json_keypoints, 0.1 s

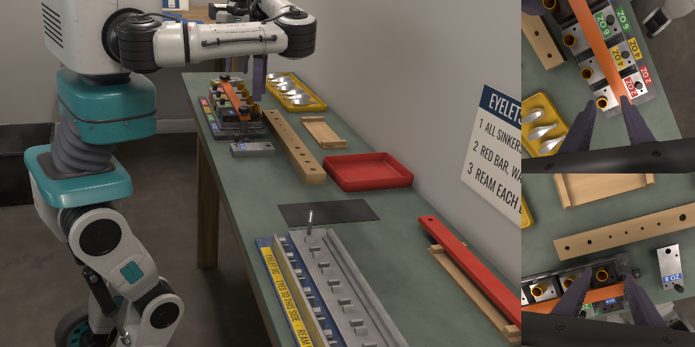R 443 -66 115, 0 -1 -100, -67 -75 0, 57. L 491 139 126, 0 0 -100, -81 59 0, 42. Base. Camera -329 -1246 566, 50 74 -44, 84 -53 6
{"right": {"points": [442.6, -64.9, 235.3, 468.6, -37.3, 115.1, 417.3, -94.6, 115.5]}, "left": {"points": [490.7, 139.0, 245.7, 466.0, 157.4, 125.7, 516.3, 120.8, 125.8]}, "base": [0.0, 0.0, 0.000]}

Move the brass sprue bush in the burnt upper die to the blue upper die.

{"right": {"points": [441.7, -63.3, 232.7, 467.4, -35.0, 112.6, 416.2, -92.4, 112.7]}, "left": {"points": [489.0, 153.9, 245.7, 475.3, 181.5, 125.7, 503.6, 126.1, 125.8]}}
